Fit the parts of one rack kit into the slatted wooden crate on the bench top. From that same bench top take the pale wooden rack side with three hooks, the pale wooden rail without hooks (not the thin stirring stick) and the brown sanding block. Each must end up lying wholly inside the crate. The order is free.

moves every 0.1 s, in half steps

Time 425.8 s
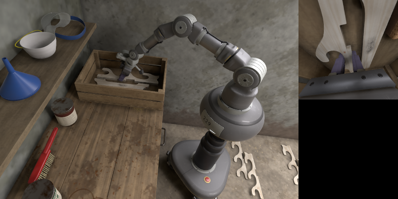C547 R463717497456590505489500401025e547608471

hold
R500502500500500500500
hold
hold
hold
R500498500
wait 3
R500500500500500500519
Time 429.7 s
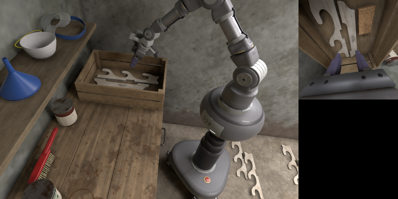C547 R483678486456590505489500401044e568569461

done
